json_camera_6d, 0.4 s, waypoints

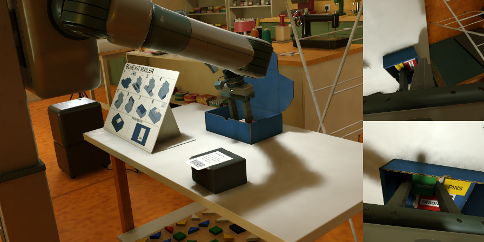R 226 21 1499, 22 91 37, -58 -18 79, 59. L 139 -218 1727, 57 82 -6, 75 -50 44, 0. Base. Camera 516, -10 -95 -29
{"right": {"position": [0.226, 0.021, 1.499], "rotation": [-0.785, 0.384, -0.487, -0.581, -0.182, 0.793], "gripper": 0.059}, "left": {"position": [0.139, -0.218, 1.727], "rotation": [-0.326, 0.298, 0.897, 0.750, -0.496, 0.437], "gripper": 0.000}, "base": [0.000, 0.000, 0.000]}

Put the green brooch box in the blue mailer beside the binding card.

{"right": {"position": [0.227, 0.028, 1.502], "rotation": [-0.788, 0.391, -0.476, -0.575, -0.191, 0.795], "gripper": 0.056}, "left": {"position": [0.140, -0.218, 1.726], "rotation": [-0.327, 0.297, 0.897, 0.751, -0.496, 0.437], "gripper": 0.002}, "base": [0.000, 0.001, 0.000]}
